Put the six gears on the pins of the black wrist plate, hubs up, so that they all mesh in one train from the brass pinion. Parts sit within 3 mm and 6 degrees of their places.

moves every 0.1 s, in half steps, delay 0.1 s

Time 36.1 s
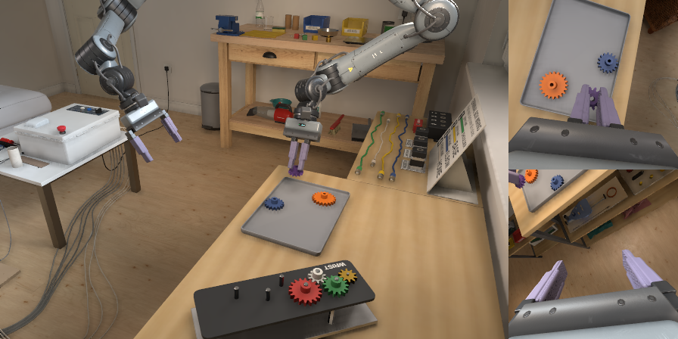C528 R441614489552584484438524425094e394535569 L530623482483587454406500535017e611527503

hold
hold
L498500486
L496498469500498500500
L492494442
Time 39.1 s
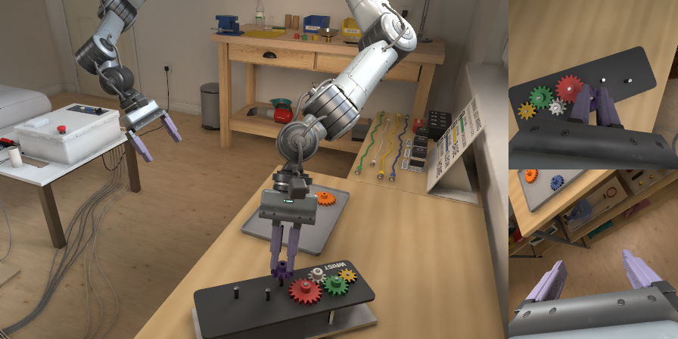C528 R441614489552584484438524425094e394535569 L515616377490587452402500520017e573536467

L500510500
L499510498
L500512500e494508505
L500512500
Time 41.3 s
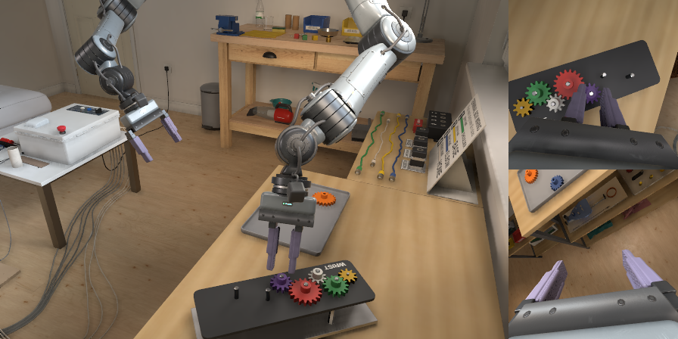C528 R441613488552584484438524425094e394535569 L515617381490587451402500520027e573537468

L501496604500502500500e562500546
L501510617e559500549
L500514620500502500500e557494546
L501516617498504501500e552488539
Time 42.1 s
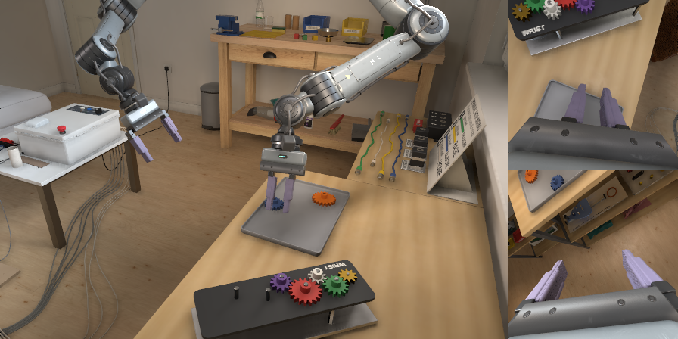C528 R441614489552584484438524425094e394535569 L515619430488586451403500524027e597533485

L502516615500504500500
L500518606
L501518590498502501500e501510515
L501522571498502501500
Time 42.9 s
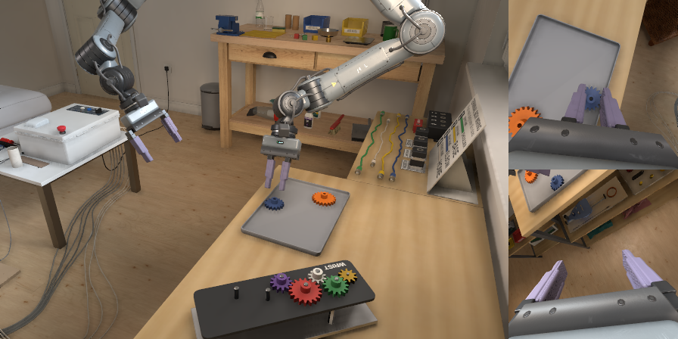C528 R441614489552584484438524425094e394535569 L515628464485586451404500529027e599534490

hold
L500500500
hold
L500504500
L500514500
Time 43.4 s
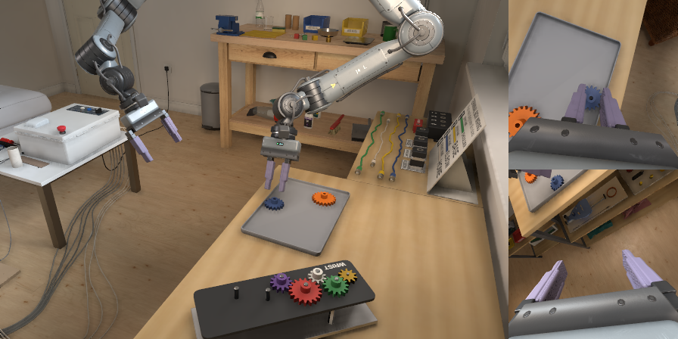C528 R441614489552584484438524425094e394535569 L515629464485586451404500528027e599535491

L500524500
L498530501
L500532500
L500526500
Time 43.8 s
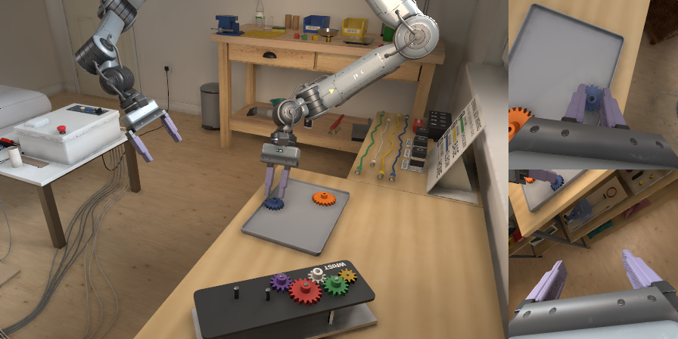C528 R441614489552584484438524425094e394535569 L515634464486586451404500528027e597537492

L499516498
L499508498
L500502500
hold
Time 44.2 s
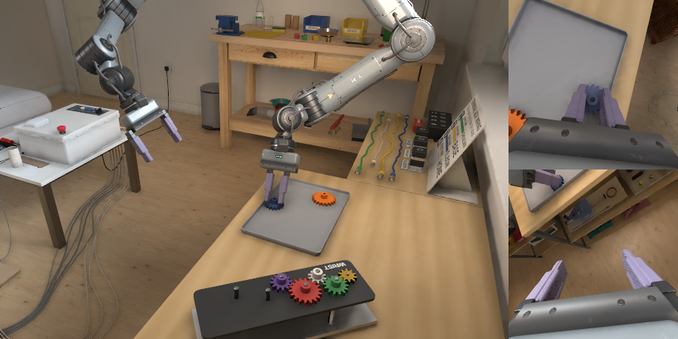C528 R441614489552584484438524425094e394535569 L515637464485586451404500528027e596539493

L500500500500500500473
L500500500
hold
hold
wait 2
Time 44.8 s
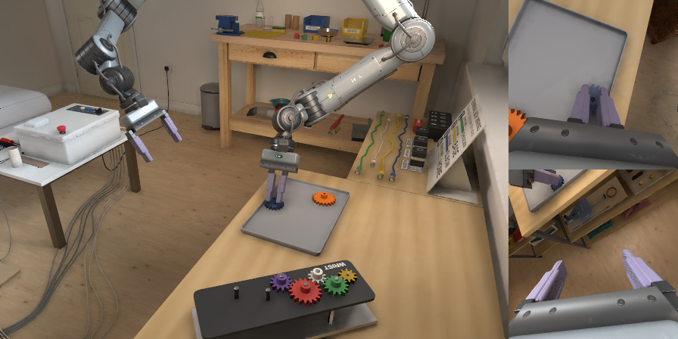C528 R441614489552584484438524425094e394535569 L515637464485586451404500528017e596539493

L500498500
L500484500
L500468500
L500448500
L501436497
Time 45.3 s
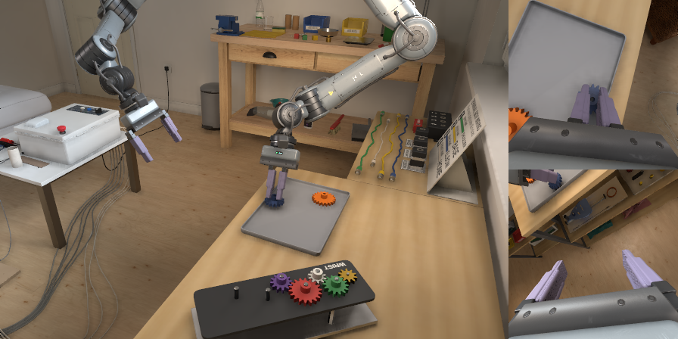C528 R441614489552584484438524425094e394535569 L515634464485586451404500528017e597538492

L501448497
L500468500
L499486503
hold
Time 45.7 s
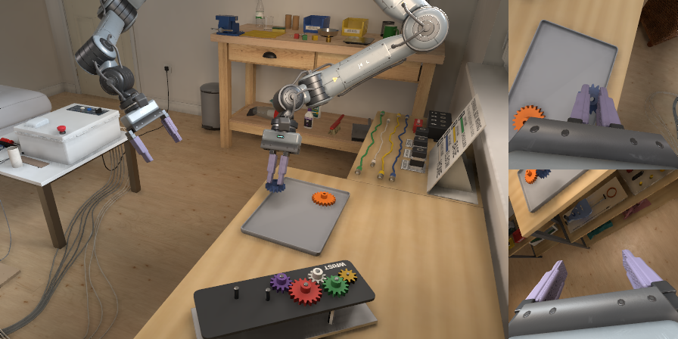C528 R441614488552584484438524425094e394535569 L515623464485586451404500528017e600532489

hold
hold
L498498487
L496496473
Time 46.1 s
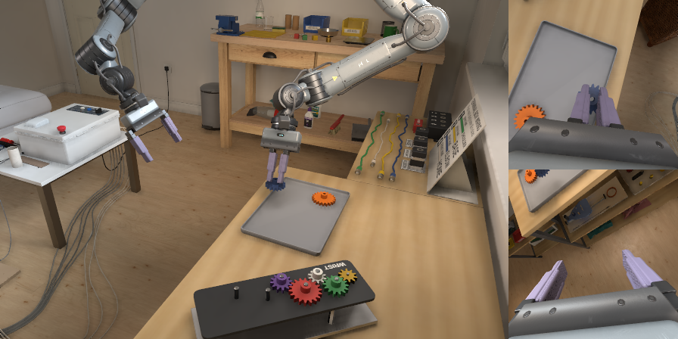C528 R441614489552584484438524425094e394535569 L515622464485586451404500528017e600532488

L496494451
L495492429
L492488406e500494491
L491486389502502499500e494502492
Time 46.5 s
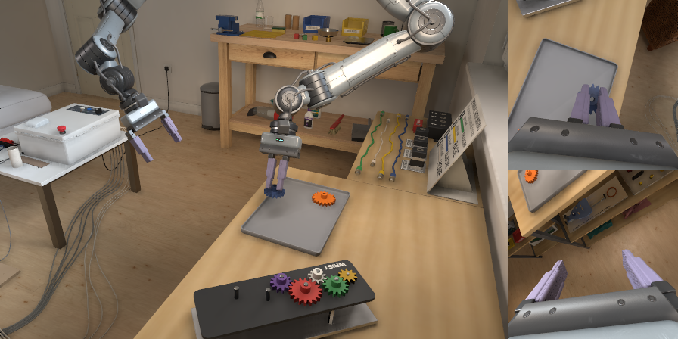C528 R441614489552584484438524425094e394535569 L514621451486586450404500528017e601530486

L493486384e482510486
L492486382e473514482
L490486383e465518477
L490486383
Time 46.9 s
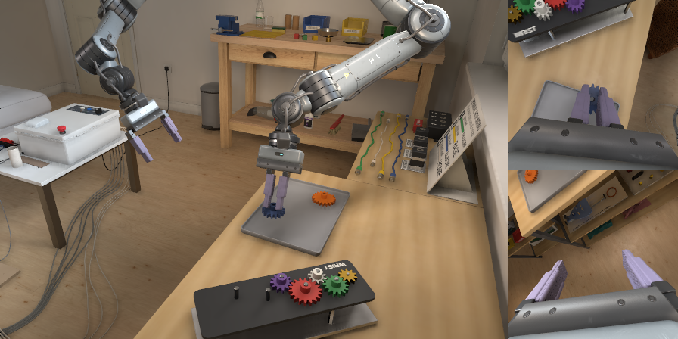C528 R441614489552584484438524425094e394535569 L513618428485586451404500529017e597532483

L490484383500502500500
L489484381
L491484380
L491486384
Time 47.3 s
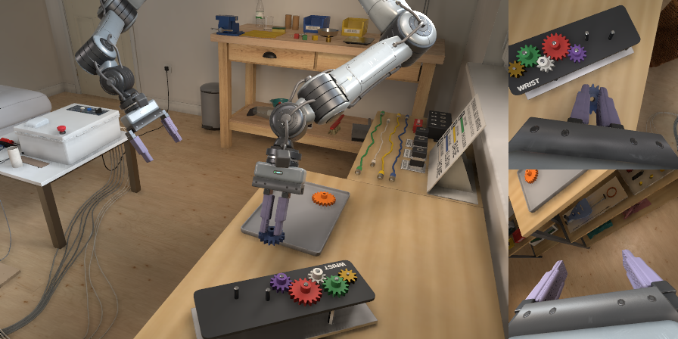C528 R441614489552584484438524425094e394535569 L510615398485586451405500530017e586535475

L491488393
L492492406
L494498423
L496502442
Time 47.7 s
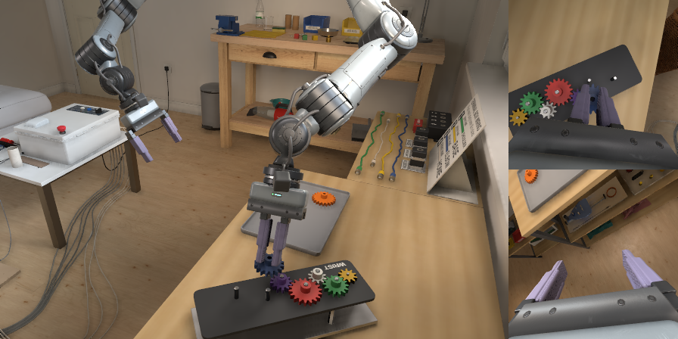C528 R441614489552584484438524425094e394535569 L508613376485586452405500530017e572535466

L499508465
L498512483
L499512494
L499508498
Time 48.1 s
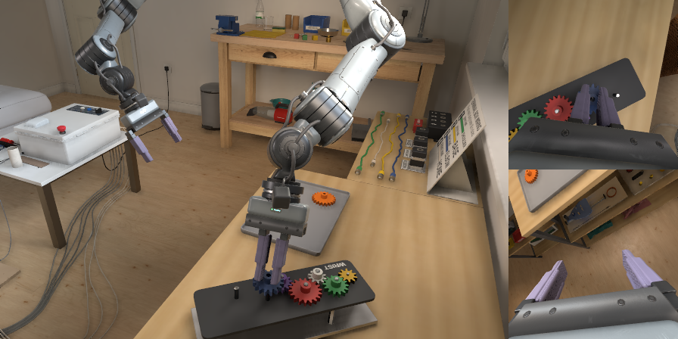C528 R441614489552584484438524425094e394535569 L508614369485586451405500530017e564534461

hold
hold
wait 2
L500502500
L500504500
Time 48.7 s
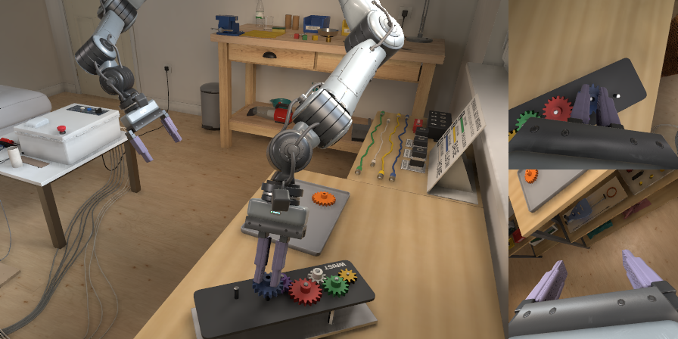C528 R441614489552584484438524425094e394535569 L508615369485586451405500530017e564534461

L501506502
L501508502
L500512500
L499512498
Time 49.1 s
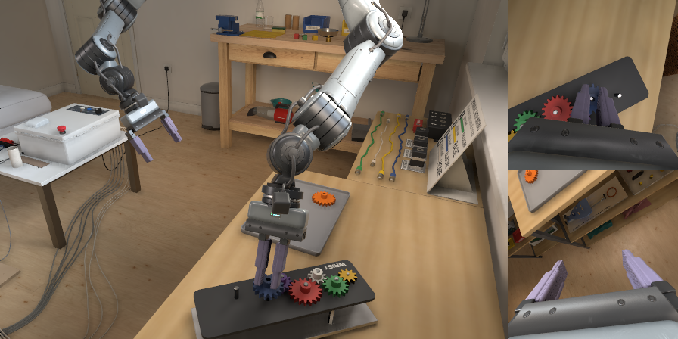C528 R441614489552584484438524425094e394535569 L508617369485586451405500530017e563535462

L500510500
L500510500
L500512500
L500512500
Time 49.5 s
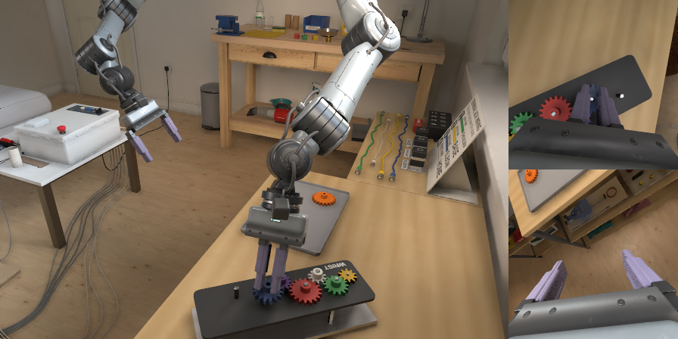C528 R441614489552584484438524425094e394535569 L508620369485586451405500530017e562535462

L500512500
L500510500
L500510500
L500508500500500500510
